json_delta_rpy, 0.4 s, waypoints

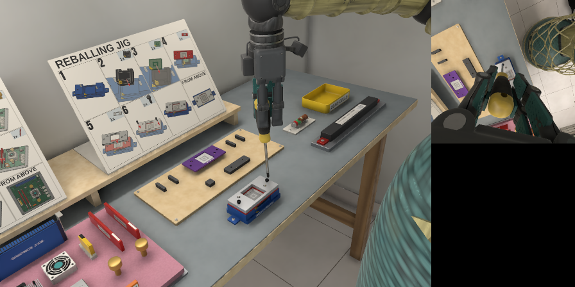R 519 -89 215, 0 1 -100, -84 54 1, 31. Camera 32 380 570, 70 -48 -53, -60 -79 -9

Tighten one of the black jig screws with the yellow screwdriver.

{"arm": {"position": {"x": -0.2, "y": 2.9, "z": -1.5}, "rotation": {"roll": 0.3, "pitch": -0.4, "yaw": 5.0}, "grip": 0.20}}
